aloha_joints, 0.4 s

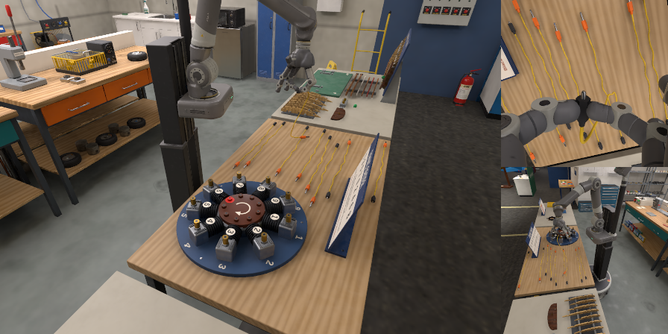R joints 4 6 9 114 -30 71 -153, 498 -1 1195, -1 -13 -99, -80 59 -8, 6, tips 0 -17 158, 30 95 176, 0 12 160, -30 95 176. Torso joints 871. Base. Camera 525 -1292 1644, -16 82 -56, 98 18 0
[0.062, 0.113, 0.154, 1.997, -0.516, 1.243, -2.665, 0.04, 0.000, -0.017, 0.158, 0.030, 0.095, 0.176, 0.000, 0.012, 0.160, -0.030, 0.095, 0.176, 0.871, 0.000, 0.000, 0.000]

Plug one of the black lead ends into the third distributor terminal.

[0.177, 0.141, 0.070, 2.101, -0.392, 1.069, -2.673, 0.00, 0.000, -0.005, 0.151, 0.030, 0.095, 0.177, 0.000, -0.007, 0.148, -0.030, 0.095, 0.176, 0.871, 0.000, 0.000, 0.001]
